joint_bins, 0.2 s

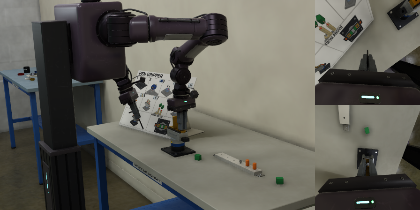R joints 88 23 -114 108 -67 -9 73, 377 -65 116, 0 0 -100, -98 -18 0, 9. L joints 79 84 -120 133 -36 -25 -100, 321 235 110, 25 -23 -94, -65 -76 1, 5. Torso joints 830. Base. Camera -551 -1636 621, 45 86 -22, 88 -47 -5

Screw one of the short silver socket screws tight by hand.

117 132 141 127 117 121 212 0 128 128 128 128 128 128 128 1 128 128 128 128
